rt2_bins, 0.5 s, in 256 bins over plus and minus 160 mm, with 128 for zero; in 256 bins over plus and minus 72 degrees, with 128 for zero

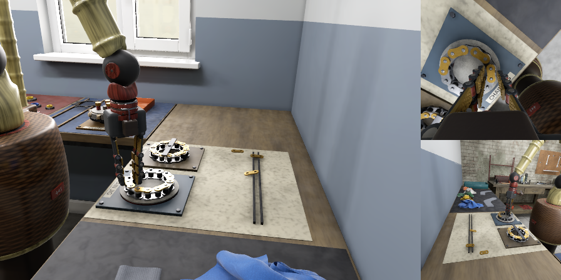R 445 -43 864, 0 0 -100, -77 -64 0, 27. Base. Camera 749 -735 1261, -13 92 -37, 99 15 4

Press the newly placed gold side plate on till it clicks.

0 128 128 128 128 128 128 234 128 128 128
